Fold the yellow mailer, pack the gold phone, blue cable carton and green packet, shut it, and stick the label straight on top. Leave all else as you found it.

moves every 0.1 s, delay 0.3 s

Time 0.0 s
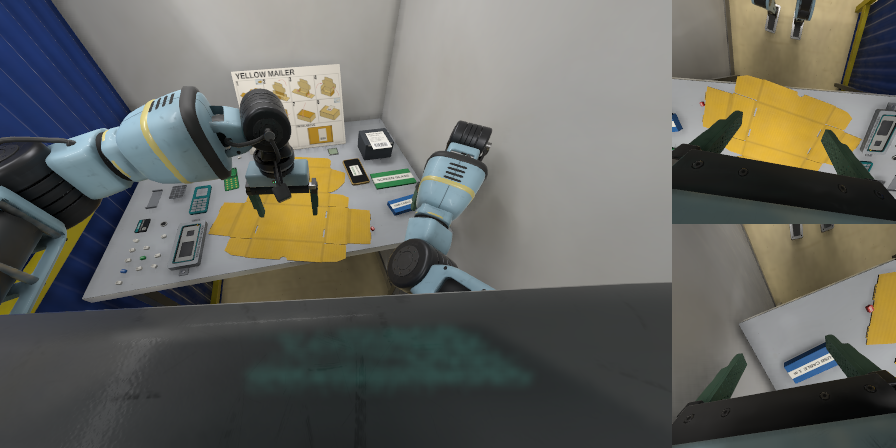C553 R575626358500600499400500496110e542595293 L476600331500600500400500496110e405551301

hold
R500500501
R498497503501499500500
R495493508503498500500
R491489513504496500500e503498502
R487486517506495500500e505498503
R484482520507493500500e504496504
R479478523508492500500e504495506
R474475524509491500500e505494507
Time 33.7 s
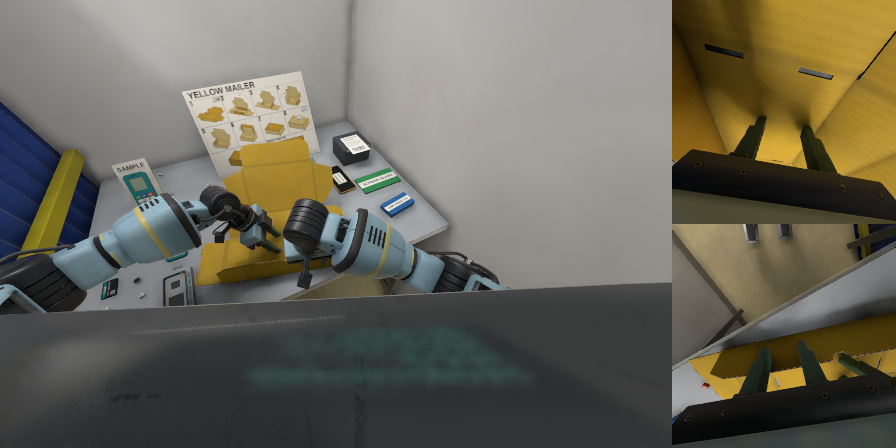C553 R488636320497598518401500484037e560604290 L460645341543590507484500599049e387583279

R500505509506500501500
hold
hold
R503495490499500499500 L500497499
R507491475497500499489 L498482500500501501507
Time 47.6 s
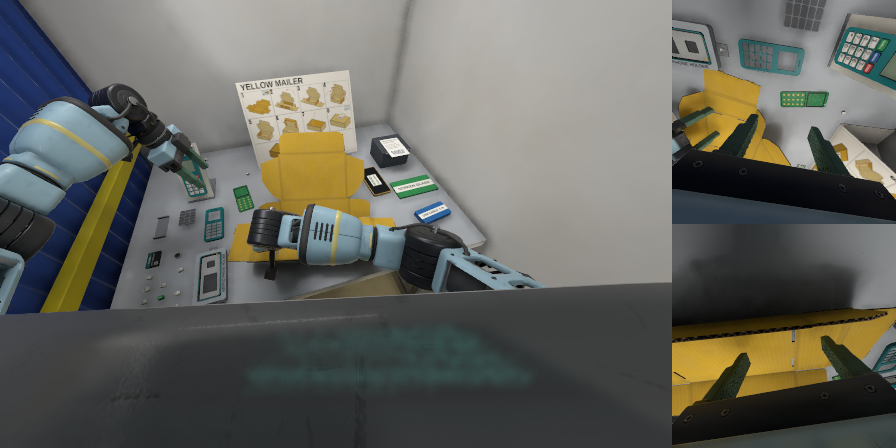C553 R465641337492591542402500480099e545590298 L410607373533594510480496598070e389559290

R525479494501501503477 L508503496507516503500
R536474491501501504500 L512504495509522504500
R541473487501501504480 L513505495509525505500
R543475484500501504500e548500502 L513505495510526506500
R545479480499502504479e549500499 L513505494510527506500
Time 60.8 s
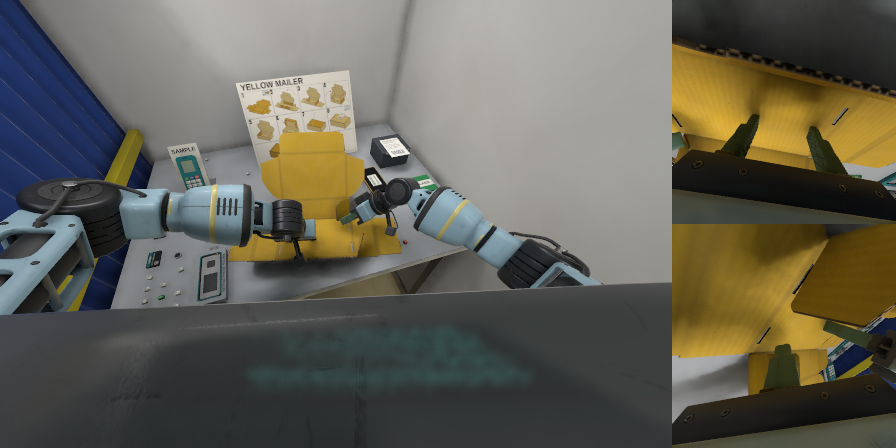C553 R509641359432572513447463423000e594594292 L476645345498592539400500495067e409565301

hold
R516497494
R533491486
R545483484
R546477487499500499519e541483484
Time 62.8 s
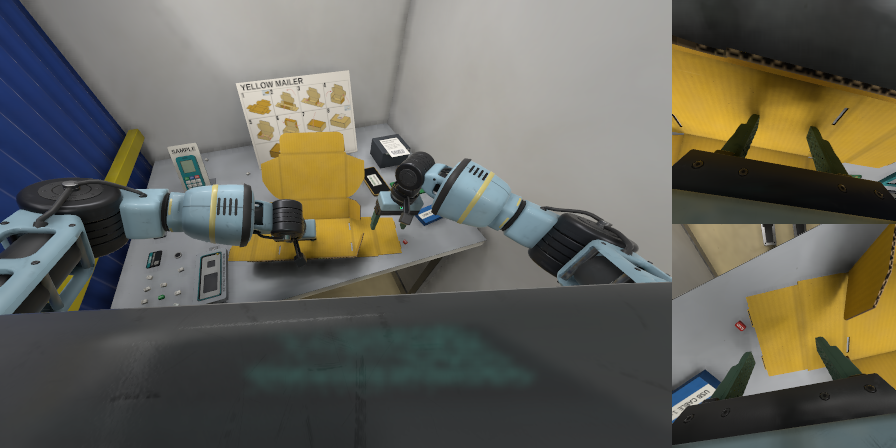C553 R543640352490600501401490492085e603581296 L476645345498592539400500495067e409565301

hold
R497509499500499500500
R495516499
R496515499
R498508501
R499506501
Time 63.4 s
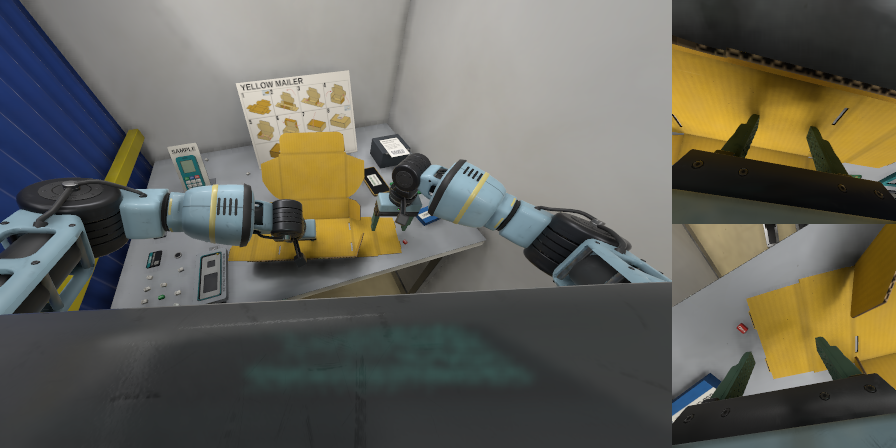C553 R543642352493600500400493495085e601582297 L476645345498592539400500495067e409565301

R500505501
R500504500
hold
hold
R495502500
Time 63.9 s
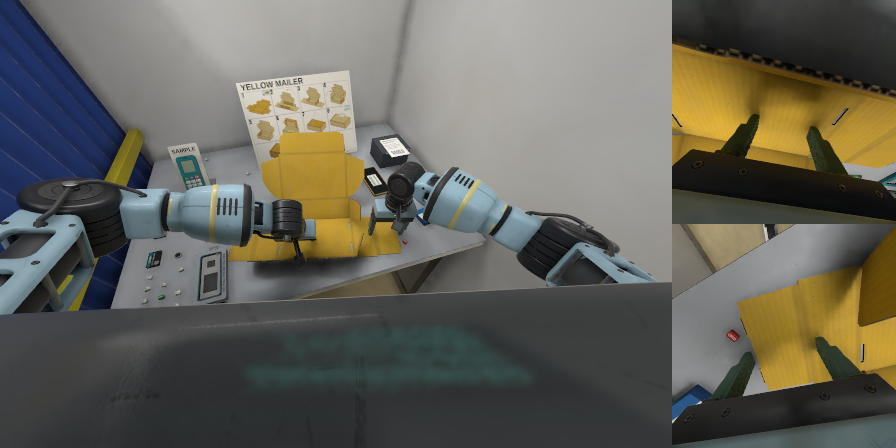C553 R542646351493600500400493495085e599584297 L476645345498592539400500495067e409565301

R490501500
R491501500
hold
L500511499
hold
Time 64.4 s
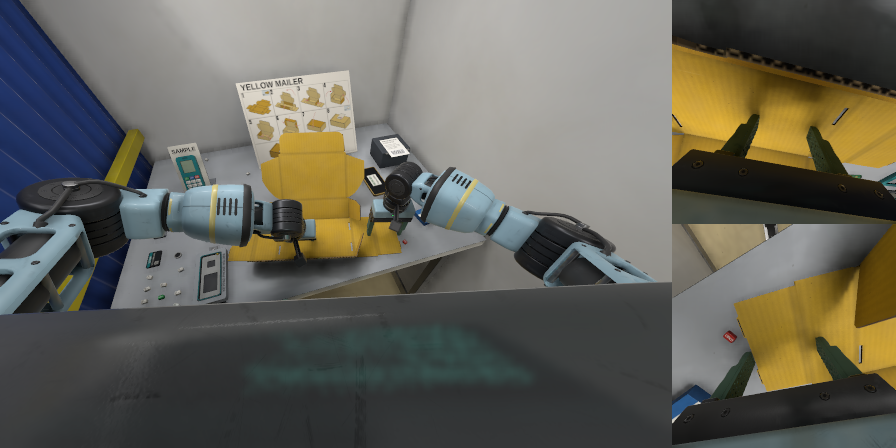C553 R541646351494600500400494495087e598584297 L476645345498592539400500495067e409565301

R495500500
R495497500
R495492500e501495503
R493486500e501492504
R490481500
R485478500
R479478499
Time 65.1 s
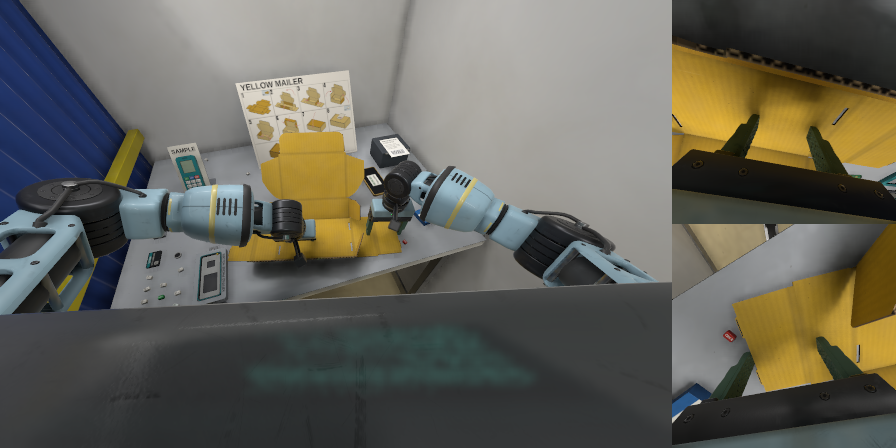C553 R540645351495600500400495495087e598583298 L475645345498592539400500495067e409565301

R475480499
R476487499
R493500500499499502500
R514514501
R523522502
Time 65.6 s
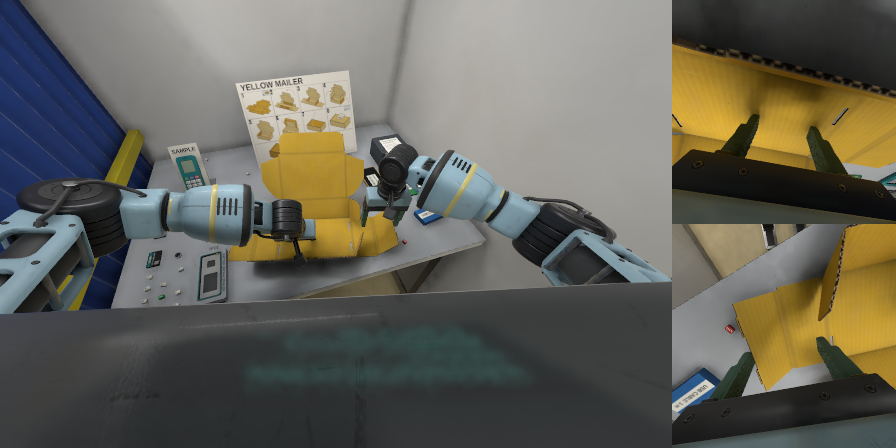C553 R534633351495600500400495495087e595579301 L475646345498592539400500495067e409565301

R519524502
R511523502
R503521501
R498512501
R494501501
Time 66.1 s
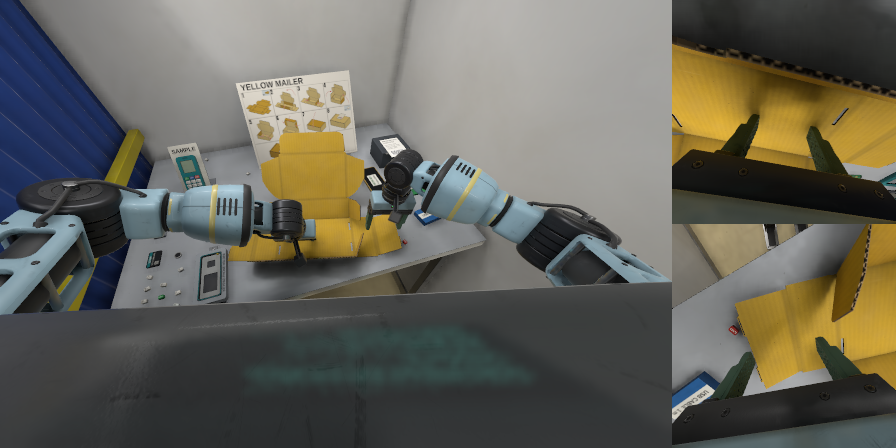C553 R540639351494600499400494495085e598582298 L476645345498592539400500495067e409565301

R493492501
R493488500
R489486500
R486485500500500500490
R483486500e493493508
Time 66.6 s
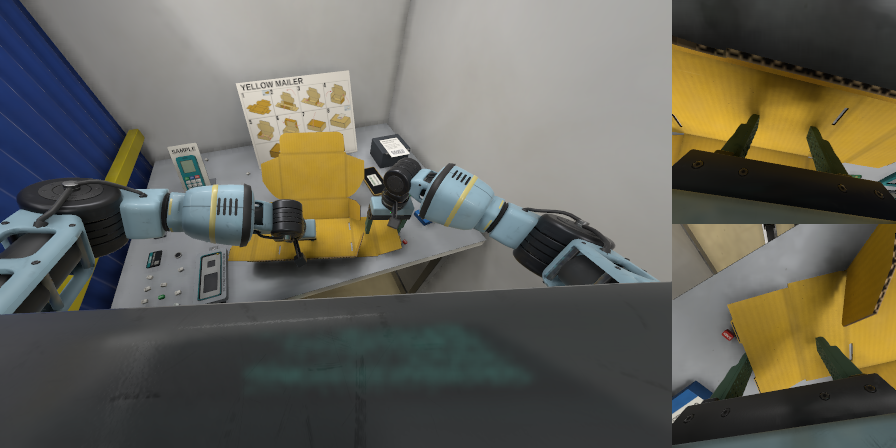C553 R539643351493600500400493495085e597583298 L476646345498592539400500495067e409565301

R481487500
R482487500
R481485500
R479483500
R478481500500500500484
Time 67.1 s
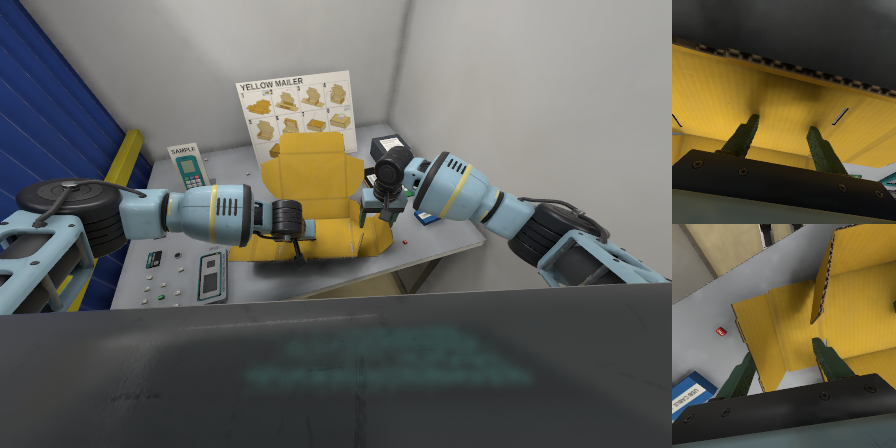C553 R532635351494600500400494495076e594580301 L476645345498592539400500495067e409565301

R477481500
R476484500500500501470
R474490500
R473495500500500500488
R473501500
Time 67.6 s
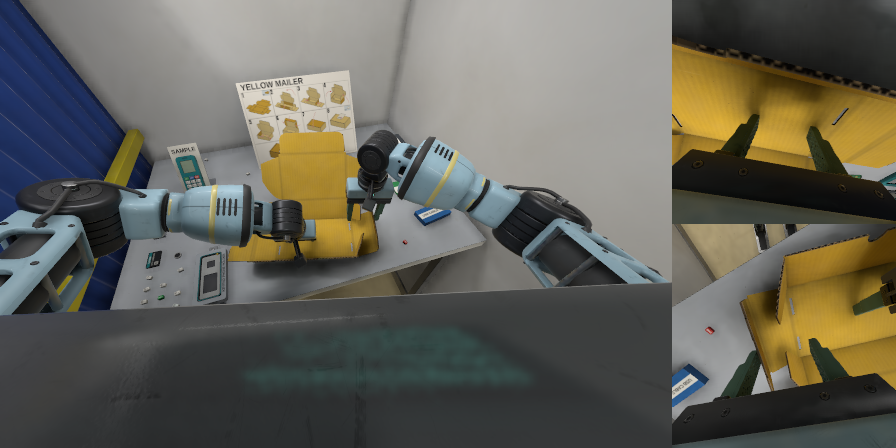C553 R521625350494600500400494495061e586577305 L476645345498592539400500495067e409565301

R476504500
R486505500
hold
hold
R501503501
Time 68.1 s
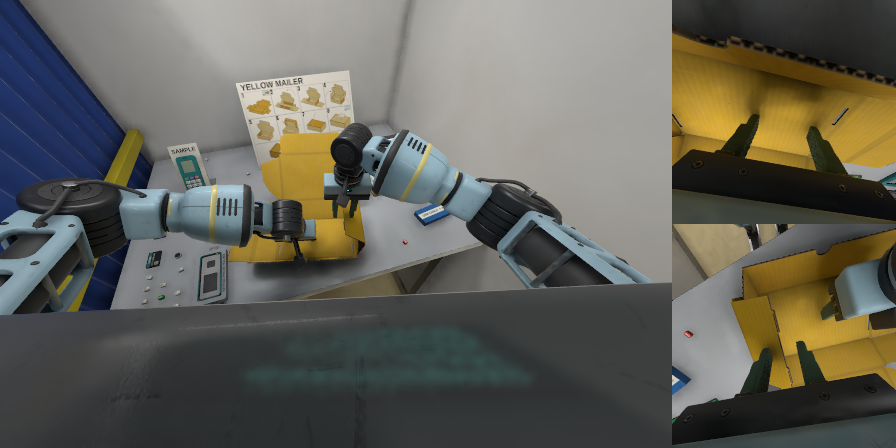C553 R507622349494600500400494495035e575576308 L476645345498592539400500495067e409565301

R503501501
R514491502
R526480503
R537476504e533487498
R542480503 L500508499
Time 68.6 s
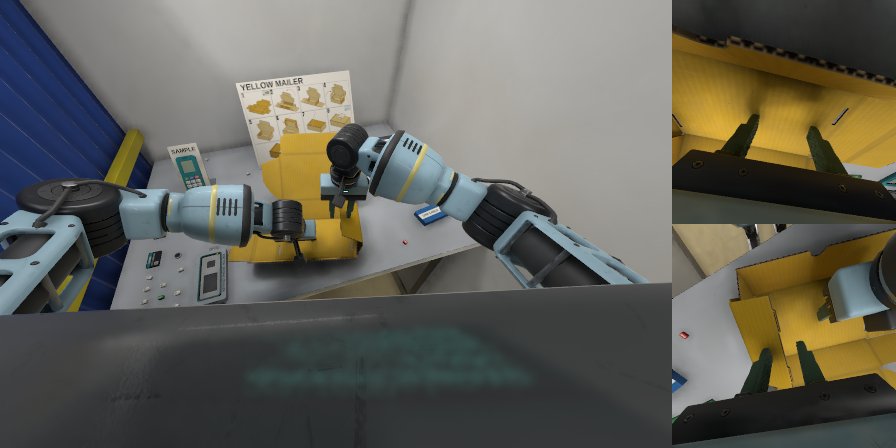C553 R507621349494600500400494495035e574576308 L476645345498592539400500495067e409565301

R528489503 L500496499
R509498501499500500500 L500484499
R500500500 L499482501
L499493499
hold
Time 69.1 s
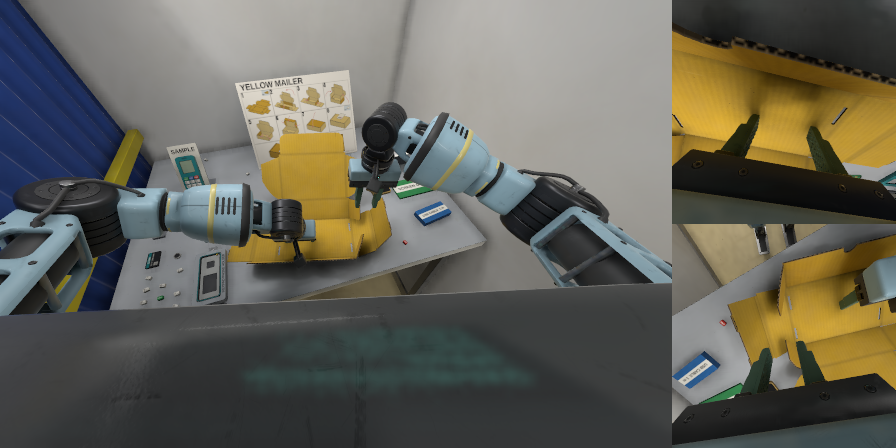C553 R523612350493600500400493495035e588571306 L476644343498593538400500496067e408564300

hold
hold
hold
L500503500
R500502499 L500503500
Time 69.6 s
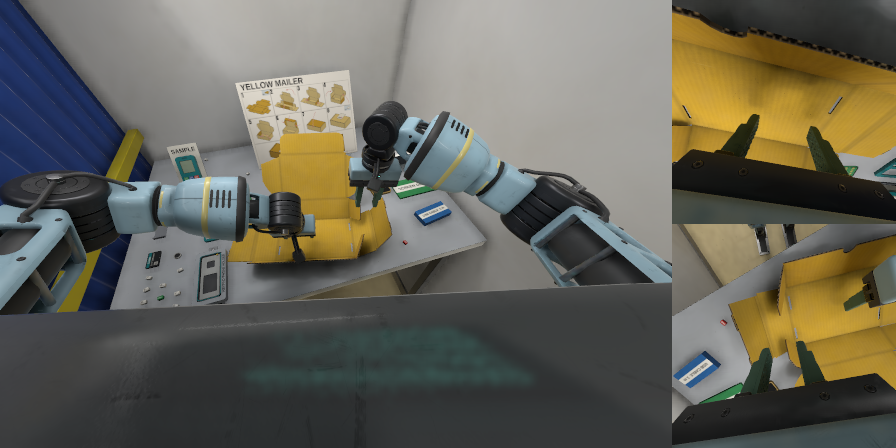C553 R523611350493600500400493495035e589571306 L476640344498593538400500496067e408562301

hold
hold
hold
Le498506498
L500502499e496518493
Le495526490
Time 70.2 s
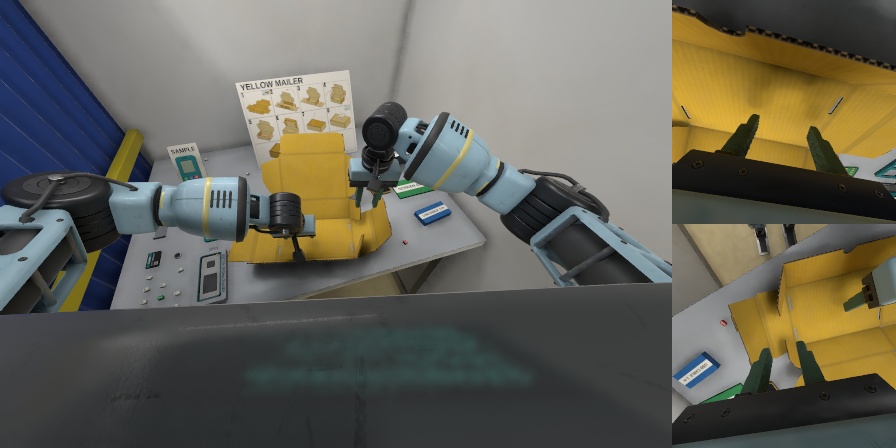C553 R523612350493600500400493495035e589571306 L476641344498593538400500496067e408562301

R499501500 Le496528489
Le497529488
Le499528487
Le501527487
Le503527487
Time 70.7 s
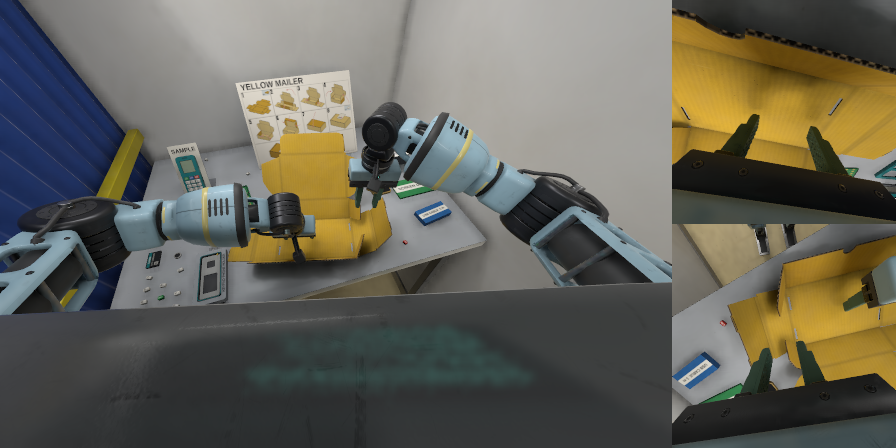C553 R523612350493600500400493495035e589571306 L476641344498593538400500496067e406571297

L500502499e504527486
Le506526486
Le507524487
hold
hold
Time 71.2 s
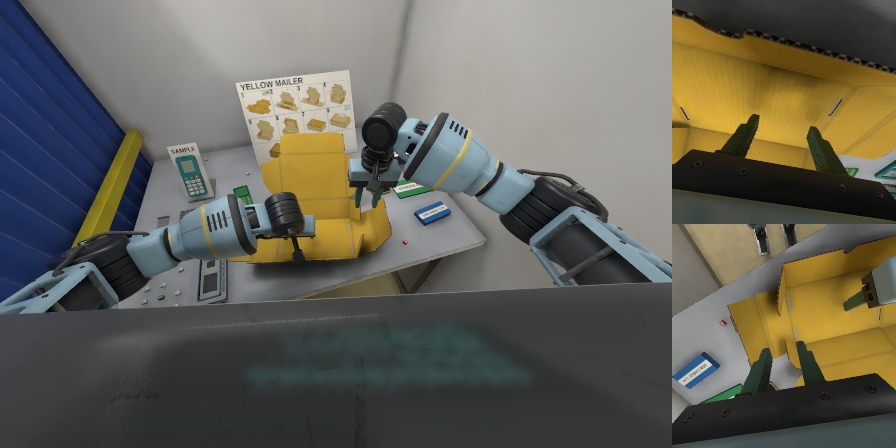C553 R523612350493600500400493495035e589571307 L475641344498593538400500496067e407586290

R501500500501500501511 L499499500500499500497
R502501500505500506500 L496498498500492496500
R502504499511500510523 L492495496501485492500
R496514496516501508500 L489493495501479490500e491509487
R486524493518501504506 L488491495501476488496e491510486
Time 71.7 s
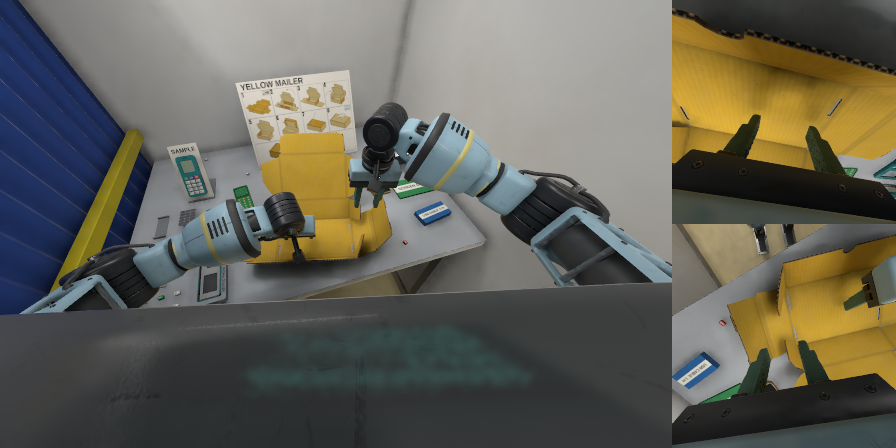C553 R523612350491600501400492495046e589571306 L475640344499593538400501494064e408592286

R475532493515501499500 L487491494501475487500e490509485
R468536495511502494500 L487491494501474487500e491509486
R464537497508502492500 L487491495501474487500e492509486
R465538497506502492500 L488492494500475487495
R471530498505501493500 L488491494500475487500
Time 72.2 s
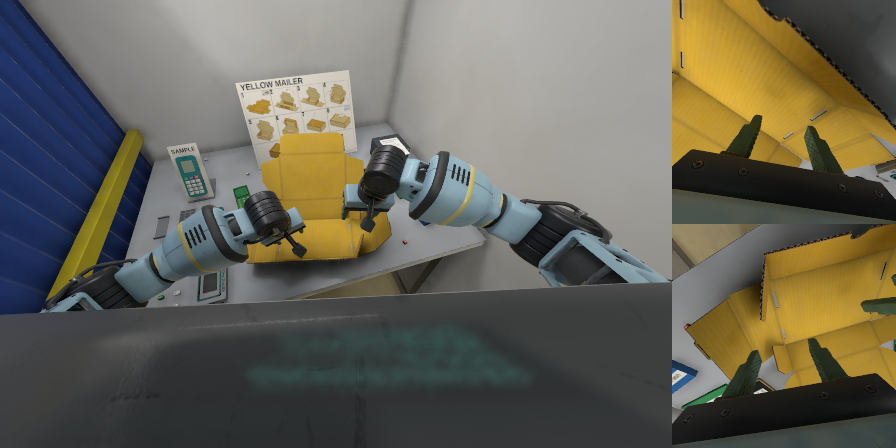C553 R516623348485595529401487493066e595580300 L469636341502592539414522453060e403597280

R478522498503501495500 L488492494500475486500
R489512499 L489493494500475486500
R497504500500500499500 L489493494499475487495
L489493493499475487500e499510484
L490493493499475486500e500511483
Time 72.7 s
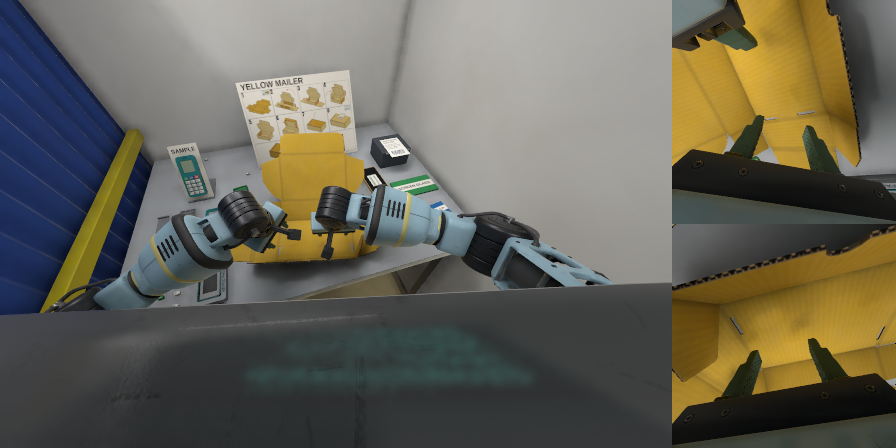C553 R500640346498593537400500495066e575588302 L462631338507591541454540420055e399601272

L490494493498475486500e500510484
L489494493498475486495e500510485
L490494493498476486500e495505487
L490495493498475486497e491500489
L490494493498475486500
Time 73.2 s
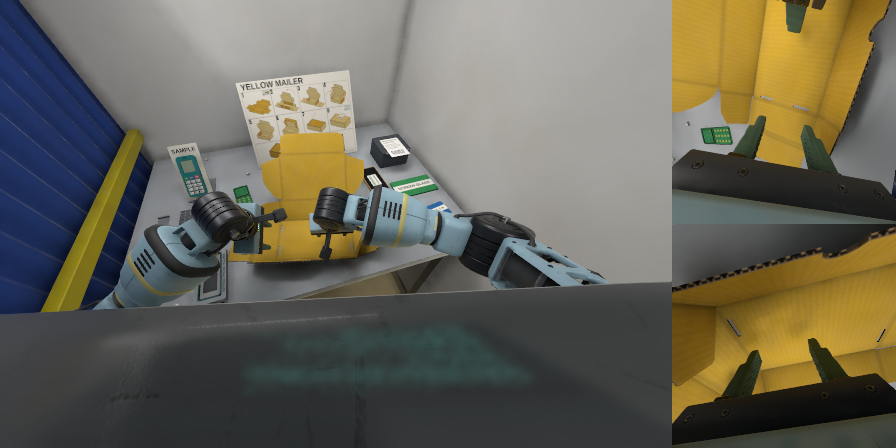C553 R500640347498593537400500495066e574588302 L456627335510590543508542410045e398606264

L491496492497476486497
L491496492497476486500
L491495493497475486497e495502489
L491496493496475486500e495501489
L491497493496476486497e502507487
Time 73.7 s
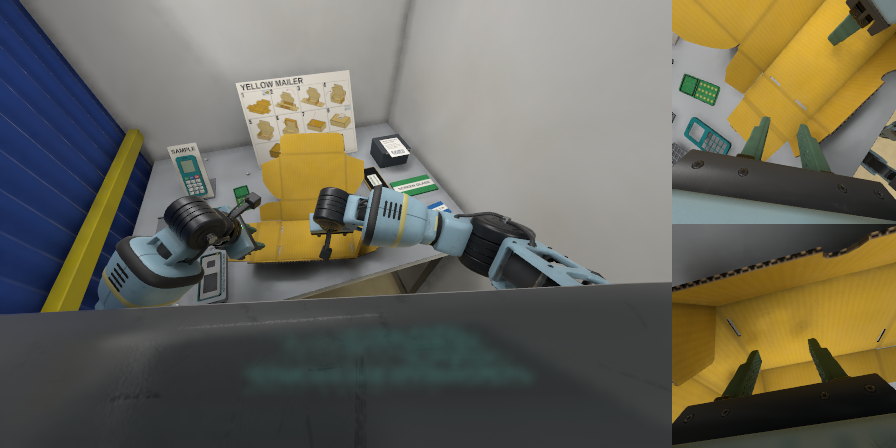C553 R500640347498593537400500495066e574588302 L451624330514589544558529424039e395609256

L492498492496476485500e505509485
L493499491496476485496e497503487
L493497492496476486500e497502488
L489500491494475487497
L490500489495475485500e502505486
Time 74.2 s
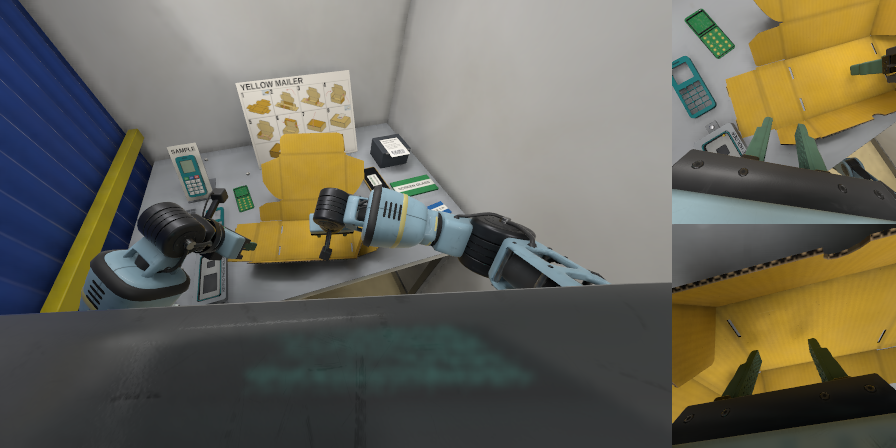C553 R500640346498593537400500495066e574588302 L446622326518588545591503458029e395612248

R498500498 L493500490495476485496e498502487
R499500500 L499500500500499500500
hold
hold
R500500500
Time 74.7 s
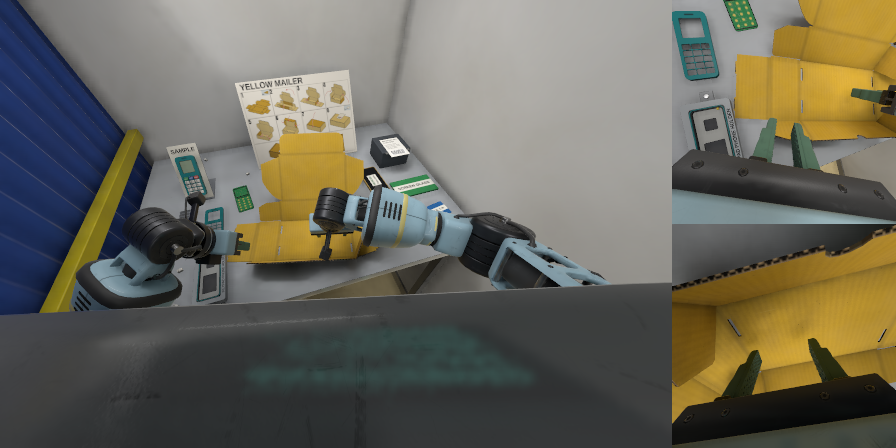C553 R500640346498593537400500495066e574588301 L444621323520587545598486485022e395614244

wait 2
R499500499 L499500500 B501499500
R498500498 B502498501
R498500498 B502496502
R498500498500501500500 B503495503
R498500496 B503494503
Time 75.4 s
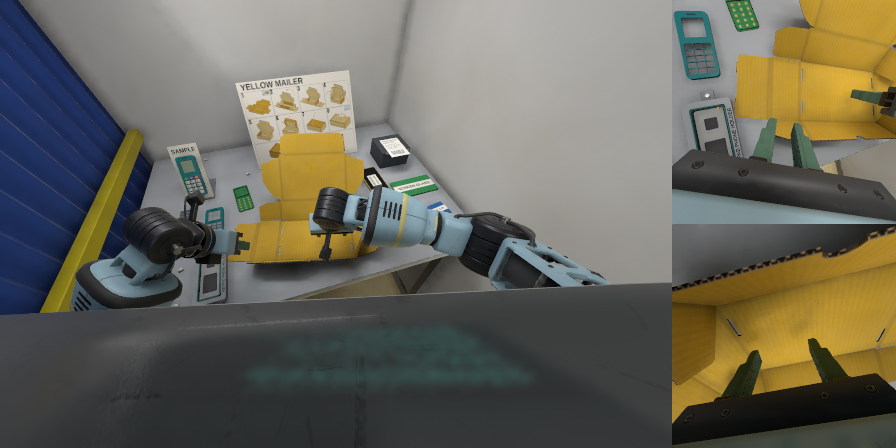C553 R500640346498593537400500495066e574588302 L444621324519587545598486485022e396614244

R496500495 B504492504
R495500494500501500500 B505491505
R495500494 B506491506
R495501494500501500500 B506490506
R494500494500502500500 B507489507
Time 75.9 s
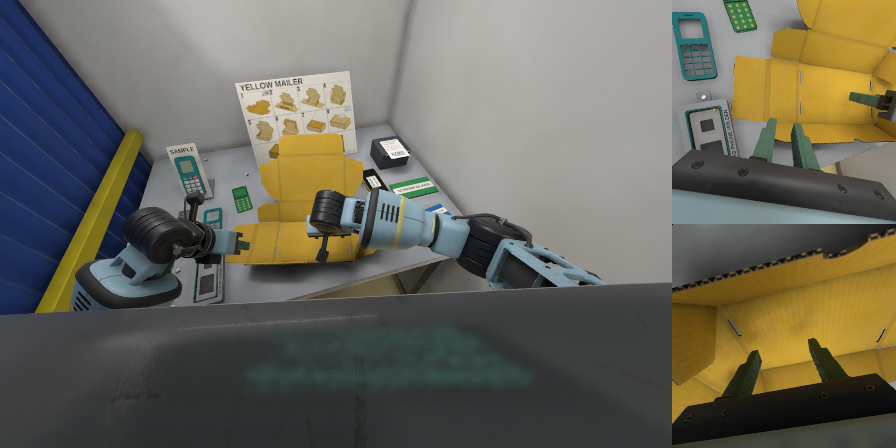C553 R498639344499593537400500496066e573588301 L444621324520587545598486485022e396614244

R494500493 B507488508
R493500492500501500500 B507487508
R493500491500502500500 B508486508
R493500491 B508486508
R493501493500502500500 B508486508
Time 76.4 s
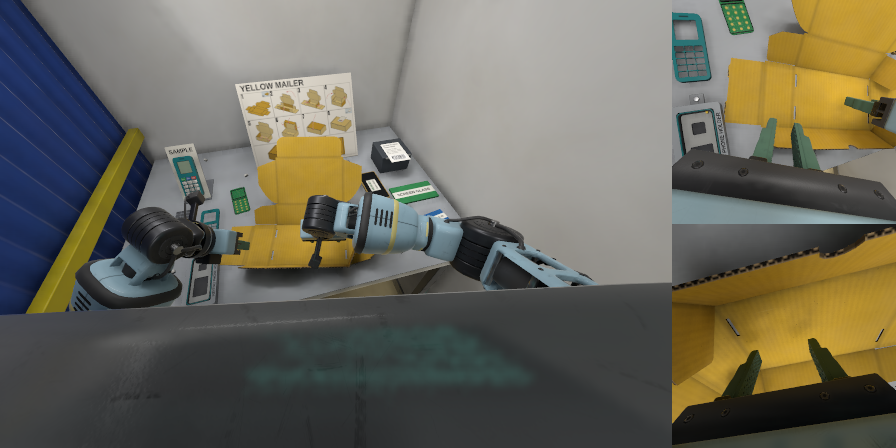C553 R495640341500593537400500499066e570590301 L444621324520587545598486485022e395614244

R492500492 B508486508
R492499492500501500500 B508486509
R493500492500502500500 B508486509
R493500492 B508486508
R493500492500501500500 B508487507
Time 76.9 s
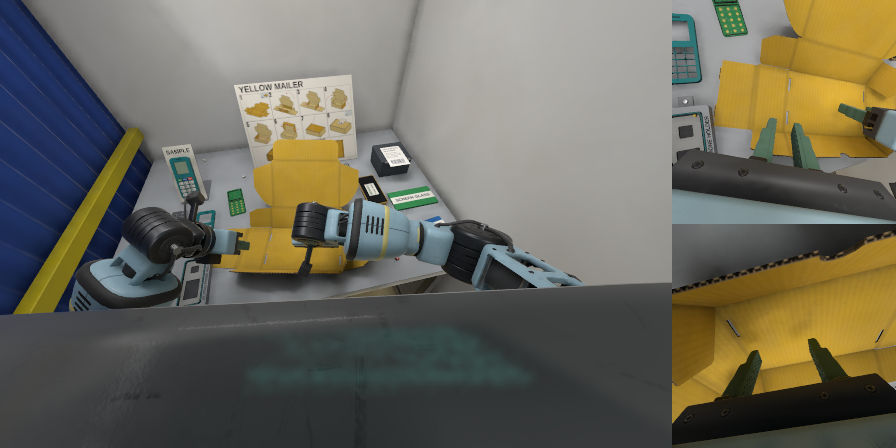C553 R491640336501593537400500502066e566591300 L444621324520587545598486485022e395614244

R493500493500502500500 B508488508
R493501493 B507488508
R493500493500501500500 B506489507
R494500494500501500500 B506489506
R495500495500501500500 B506490505
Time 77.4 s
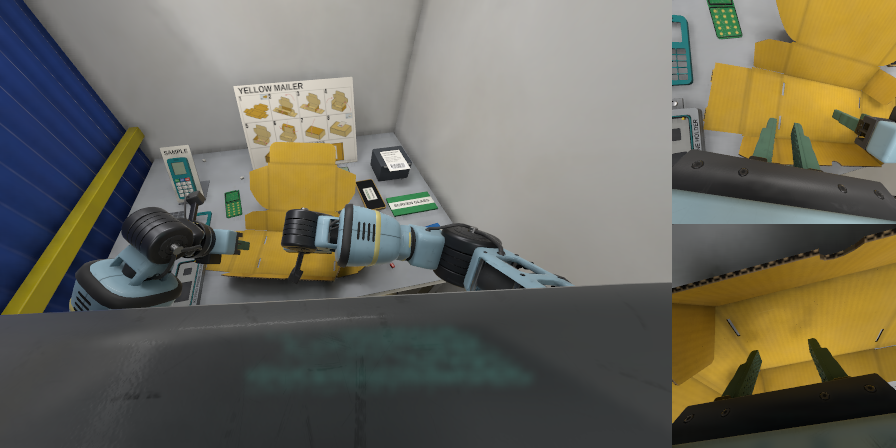C553 R487640332502593537400500505066e562592299 L444621324519587545598486485022e395614244

R495500496500501500500 B505492505
R496500496 B504493504
R496500496500501500500e497498501 B503494504
R498500497 B503496503
R498499499 B502497502
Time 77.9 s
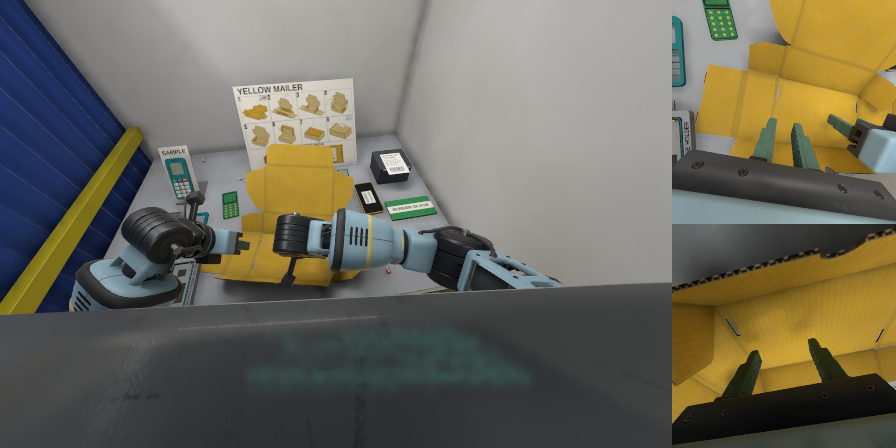C553 R484640329502593537400500507066e558593298 L444621323519587545598486485022e395614244

R498500499
hold
hold
hold
hold
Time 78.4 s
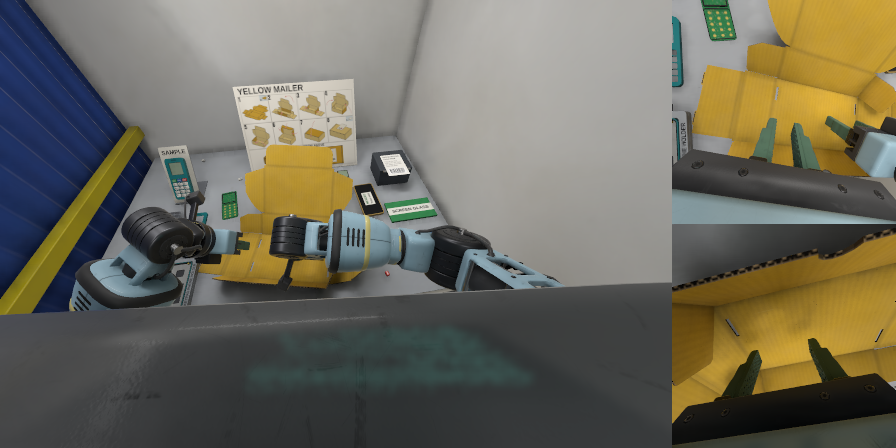C553 R483640328503593537400500508066e557593299 L444621324519587545598486485022e396614244

R501501501 L494501492497494497500e492497494
R502501501 L488503484493487493500e486494487
R502500500500501500500 L484504478491483490500e485494481
R502500500 L482504476490480490500e483492478
L482505475489478490500e488495476
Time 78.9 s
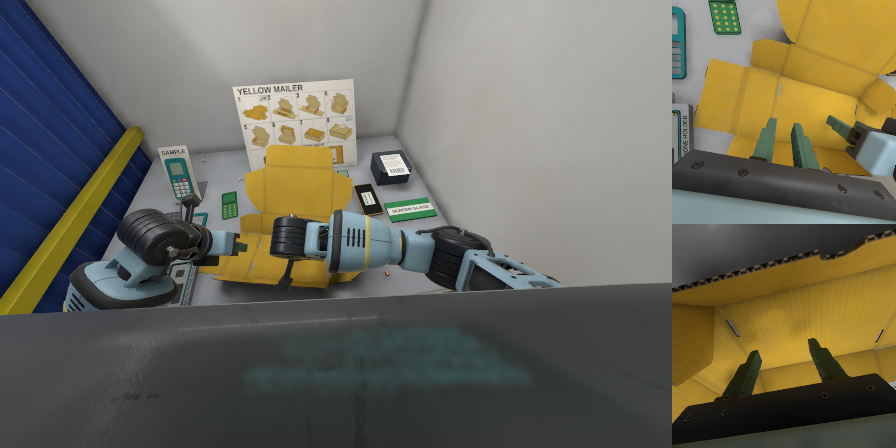C553 R483640328503593537400500508066e558593298 L442621321519588544598482492022e394613243

L483504476490478490500e495499476
L484506477490478490500e492496476
L485507478489478491500e492495478
R500499501501500500500 L486506480490478491500e499499479
L489509482490477491500e499498480
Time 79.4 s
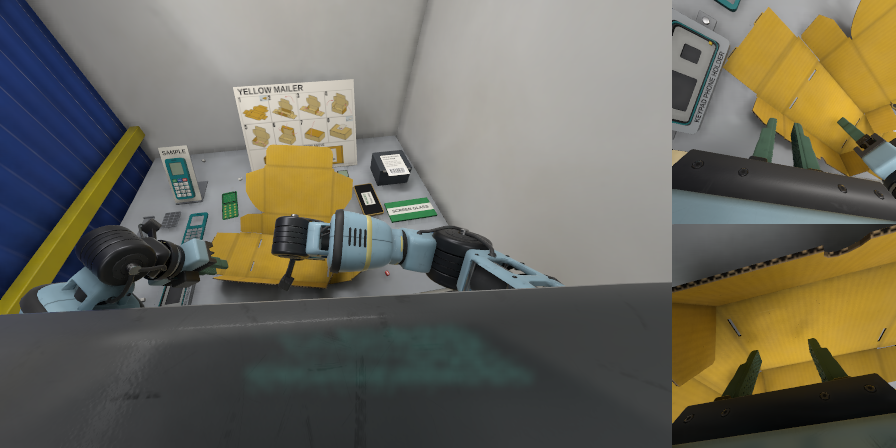C553 R484640328503593537400500509066e558593299 L432624308522591535588466534022e388610231

L491511485490477492500e497496483
L492511489491477492500e503501486
L495514493491476492500
L499517497491476492500
L503520504491476492500
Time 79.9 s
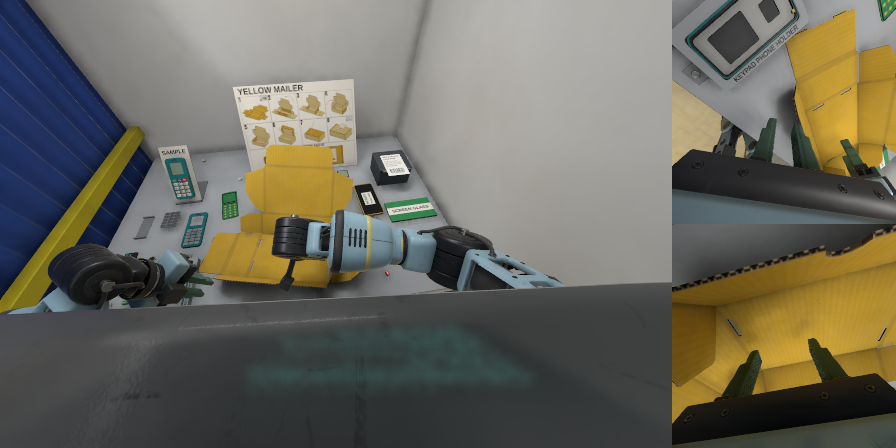C553 R484640329503593538400500509066e558593299 L426629299524593527558464573022e385609220

L507523509492478493500
L508521512494482494500
L508516513497487496500
L505509508499493498500
hold
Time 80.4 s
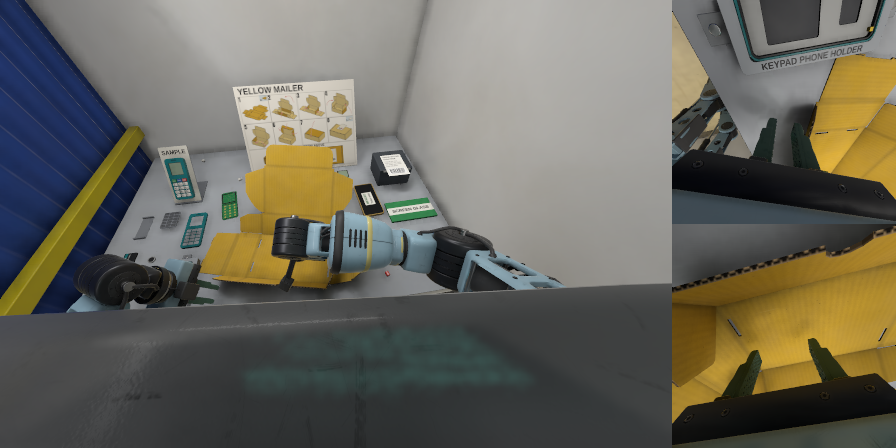C553 R484640328503593537400500509066e559593298 L427639299527594523515473595022e395615217

hold
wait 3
R500499500 L500499500
R500498500
L500499501
hold
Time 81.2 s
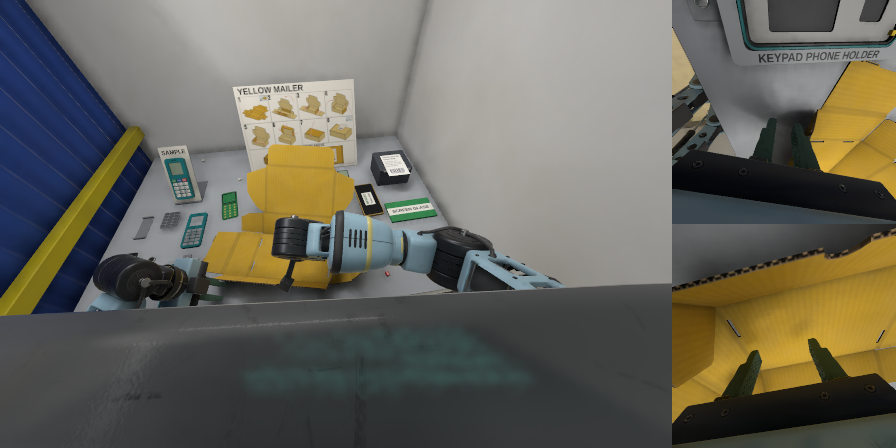C553 R484640328503593537400500509066e558593298 L429642302528593524505474596022e399618218

hold
hold
R500508500
R500515500500501500500
R500514500
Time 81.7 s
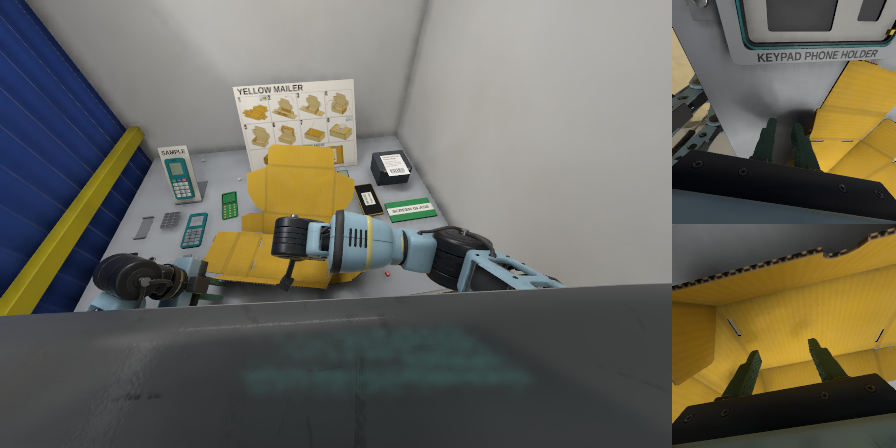C553 R484639328503593537400500509066e558593299 L429642302528593523505474596022e399618219

R500508500
R500505500
R500505500
hold
hold
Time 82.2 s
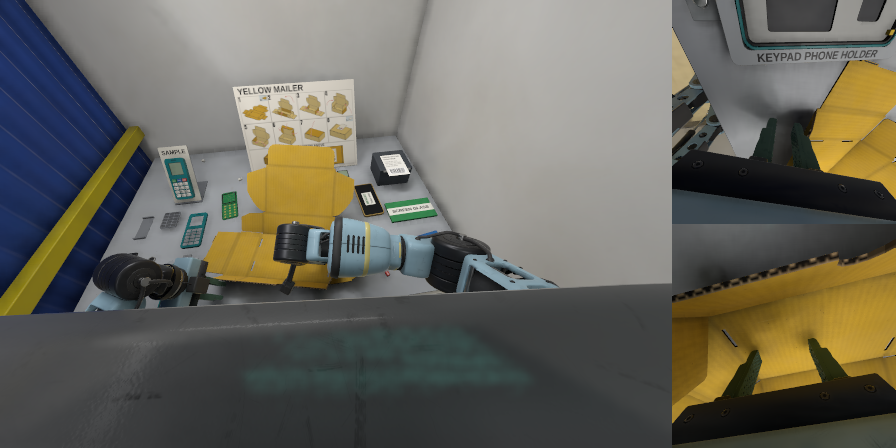C553 R484645328503593537400500510066e558595297 L429642302528593524505474596022e399618219

R500506499 L497502514499500500500
R500509499 L495504528
R500510500 L496505533
L500508533
L504508530e501498529
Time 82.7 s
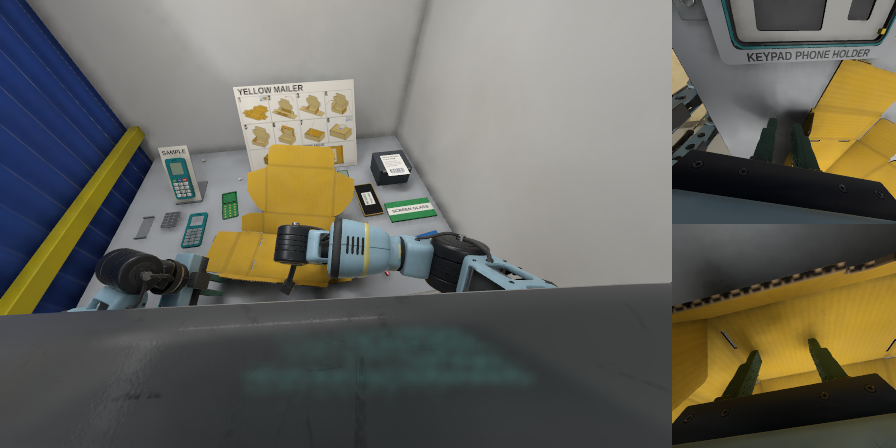C553 R484645329503592538400500510066e558595298 L428641307528593524506474596021e399618222

L510499527e496494527
L514495521e500496523
L519496517
L523496513
L525495509e506500514
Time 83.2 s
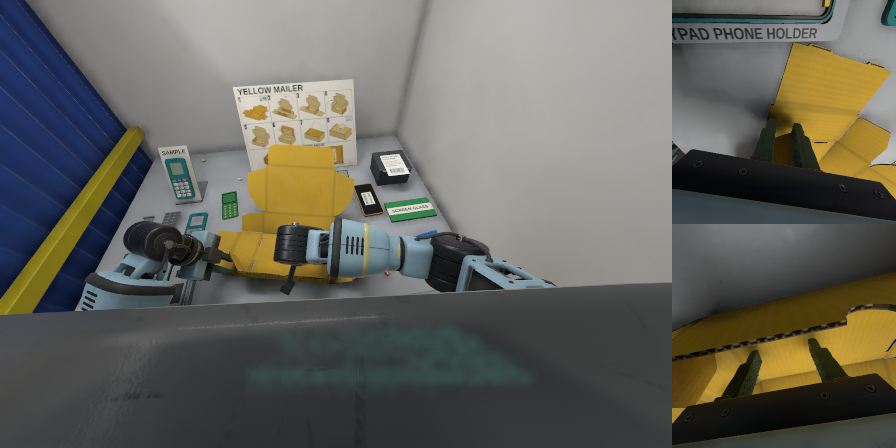C553 R484646329504592538400500510066e558595297 L431642322528593522506475597022e399617238

L524497503e500497509
L522499498e502499504
L520501494
L517502492
L510501495
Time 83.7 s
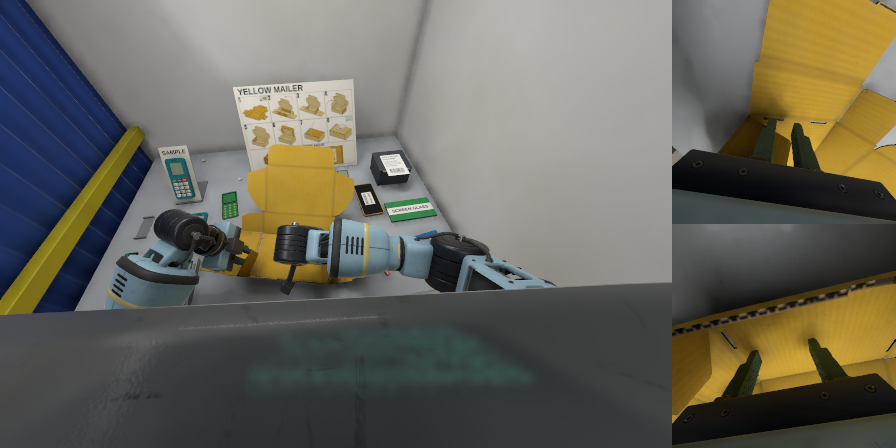C553 R484646329504592538400500510066e558596297 L443641326527594523506475597022e402617246

hold
hold
hold
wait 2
L499501502
hold
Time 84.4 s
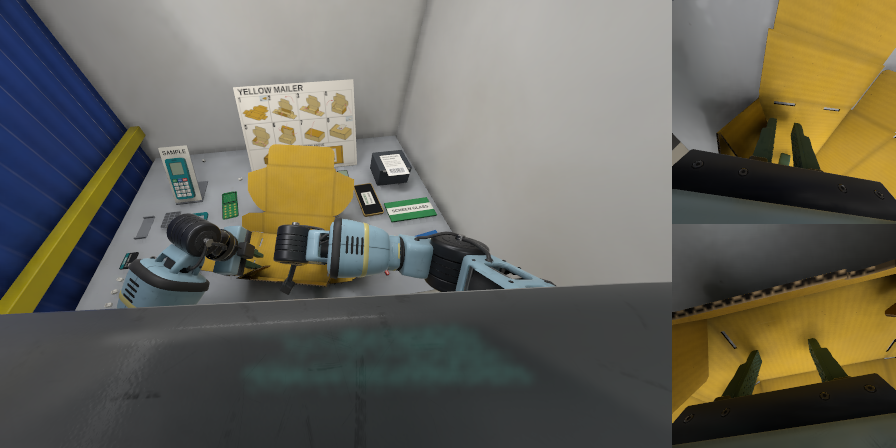C553 R484646329504592538400500510066e558595297 L449641323528593523505475597022e404618245

hold
hold
L486497507500500500478
L471492514
L461488520
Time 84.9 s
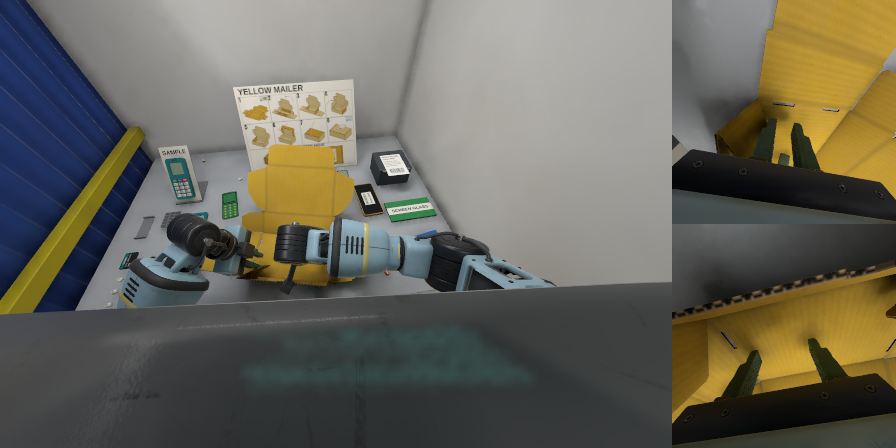C553 R484646329504592538400500510066e558595297 L449641324528593523505475597022e404618245

L460486523499500499500
L470486528496495496500
L482488534492490492500
L487490537490488489500
L486492538489486488500
